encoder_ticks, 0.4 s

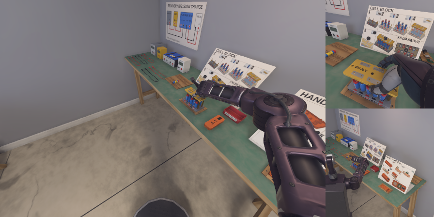R joints 95 19 -117 62 55 -49 127, 726 -108 100, 41 36 -84, 66 -75 0, 53, tips 13 7 105, 20 72 106, 5 73 105, -9 36 47, -18 35 43. Torso joints 652. Base. Camera 133 12 527, 70 12 -70, 17 -99 0
3124,2267,720,2755,2676,1496,3488,53,13,7,105,20,72,106,5,73,105,-9,36,47,-18,35,43,652,0,0,2048

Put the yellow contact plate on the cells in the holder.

3117,2266,720,2752,2668,1500,3494,38,15,27,103,20,63,105,5,63,104,-9,36,47,-18,35,43,652,0,0,2048
